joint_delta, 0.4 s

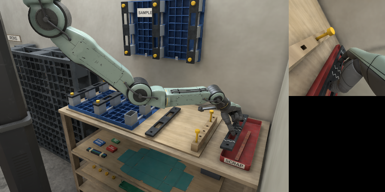R joints 25 39 50 14 -45 -61, 794 -309 871, 17 -44 -88, 94 35 0, 46, tips 21 12 149, 21 100 150, 8 54 76, -13 52 67. Torso joints 705. Base. Camera -75 -790 1447, 51 76 -40, 83 -56 -3

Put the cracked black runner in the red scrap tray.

R496500461510535486485t503540492i504461492m500499501r500500500 B500500500
